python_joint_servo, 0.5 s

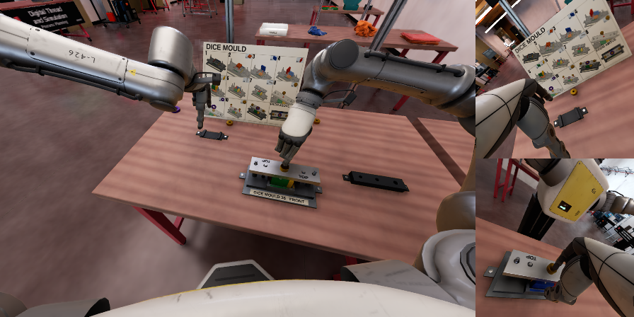R joints 71 72 -54 126 136 -83 -70, 421 -195 108, -2 2 -100, -76 65 3, 24, tips 14 22 134, 16 78 136, 6 47 80, -11 44 71. L joints 109 55 -99 126 64 -63 95, 602 51 153, 0 0 -100, -99 17 0, 73, tips 9 10 133, 16 -111 135, 7 -47 80, -11 -44 71. Torso joints 633. Base. Camera 128 -8 468, 64 -7 -76, -10 -99 0
right.servo_j([1.232, 1.262, -0.938, 2.198, 2.366, -1.444, -1.227])
right.gripper.move(0.024)
right.move_thumb(0.014, 0.022, 0.134)
right.move_index(0.016, 0.078, 0.136)
right.move_middle(0.006, 0.047, 0.080)
right.move_ring(-0.011, 0.044, 0.071)
left.servo_j([1.901, 0.960, -1.736, 2.206, 1.109, -1.100, 1.659])
left.gripper.move(0.073)
left.move_thumb(0.009, 0.010, 0.133)
left.move_index(0.016, -0.111, 0.135)
left.move_middle(0.007, -0.047, 0.080)
left.move_ring(-0.011, -0.044, 0.071)
torso.move(0.633)
base.move(0.000, 0.000, 0.000)

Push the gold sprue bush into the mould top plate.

right.servo_j([1.250, 1.269, -0.932, 2.224, 2.347, -1.443, -1.192])
right.gripper.move(0.029)
right.move_index(0.014, 0.087, 0.137)
right.move_ring(-0.011, 0.044, 0.070)
left.servo_j([1.872, 0.982, -1.743, 2.154, 1.105, -1.059, 1.584])
left.gripper.move(0.055)
left.move_thumb(0.011, -0.004, 0.134)
left.move_index(0.016, -0.098, 0.135)
torso.move(0.632)
